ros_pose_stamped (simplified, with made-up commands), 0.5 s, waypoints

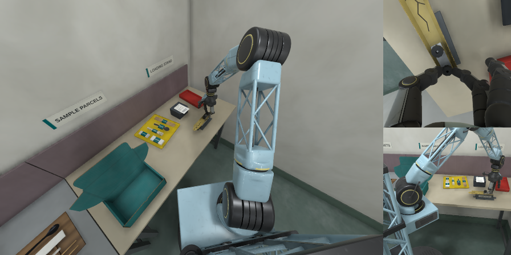R 760 -62 81, 1 0 -100, 95 30 1, 19, tips 0 -22 175, 30 96 176, 0 21 178, -30 98 175. Camera 16 191 819, 63 -10 -77, -15 -99 0
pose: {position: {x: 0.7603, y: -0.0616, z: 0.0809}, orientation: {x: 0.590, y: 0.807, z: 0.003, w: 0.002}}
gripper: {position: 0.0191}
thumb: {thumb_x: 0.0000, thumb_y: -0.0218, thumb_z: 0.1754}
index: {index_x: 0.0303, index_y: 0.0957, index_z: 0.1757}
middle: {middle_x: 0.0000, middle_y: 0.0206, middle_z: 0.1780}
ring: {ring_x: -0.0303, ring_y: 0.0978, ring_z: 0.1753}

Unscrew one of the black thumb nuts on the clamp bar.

pose: {position: {x: 0.7599, y: -0.0596, z: 0.0820}, orientation: {x: 0.128, y: 0.992, z: 0.003, w: 0.003}}
gripper: {position: 0.0042}
thumb: {thumb_x: 0.0000, thumb_y: -0.0134, thumb_z: 0.1725}
index: {index_x: 0.0303, index_y: 0.0947, index_z: 0.1767}
middle: {middle_x: 0.0000, middle_y: 0.0066, middle_z: 0.1730}
ring: {ring_x: -0.0303, ring_y: 0.0958, ring_z: 0.1763}
